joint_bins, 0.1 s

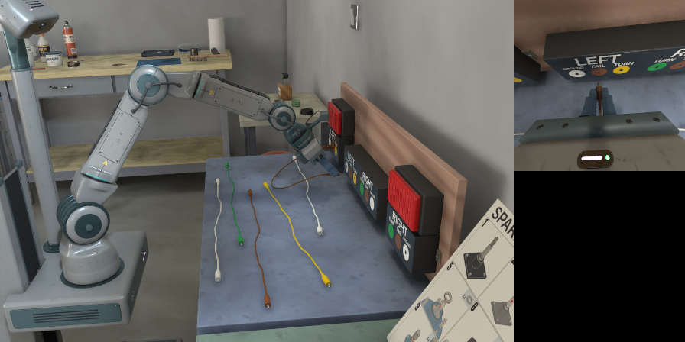R joints -27 28 -22 87 8 26 5, 734 114 72, 65 1 -76, 1 -100 0, 10. Torso joints 280. Base. Camera 457 -1149 589, 5 93 -37, 100 -6 -4

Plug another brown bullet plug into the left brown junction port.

130 130 129 124 129 130 127 0 128 128 128 128
